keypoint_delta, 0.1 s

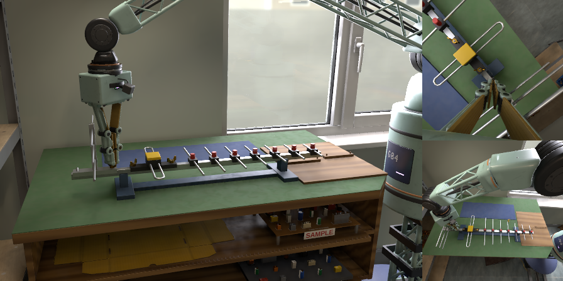R -282 385 1099, 0 100 0, -55 0 -84, 3. Base. Camera 1293, 0 29 96, 100 0 0

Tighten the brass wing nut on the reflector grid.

R500500500502500492498500508 B500500500
